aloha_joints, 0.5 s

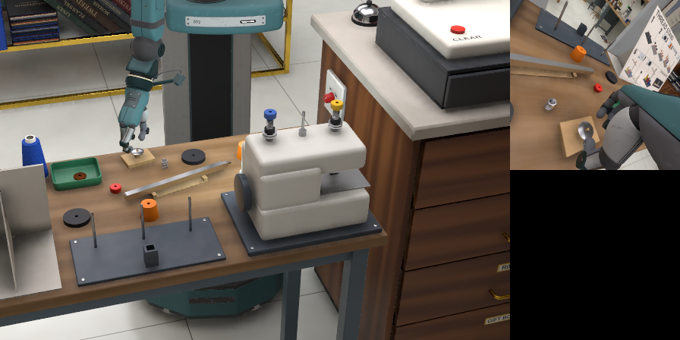R joints 26 41 132 -30 0, 467 -181 38, 0 0 -100, 90 -44 -1, 24, tips 16 20 106, 16 75 108, 7 44 74. Torso joints 641. Camera 2134 -46 1090, -83 7 -56, 8 100 2
[0.453, 0.722, 2.298, -0.519, 0.000, 0.25, 0.016, 0.020, 0.106, 0.016, 0.075, 0.108, 0.007, 0.044, 0.074, 0.641]

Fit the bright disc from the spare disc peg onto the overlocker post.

[0.450, 0.790, 2.266, -0.557, 0.002, 0.25, 0.016, 0.020, 0.106, 0.016, 0.075, 0.108, 0.007, 0.044, 0.074, 0.641]
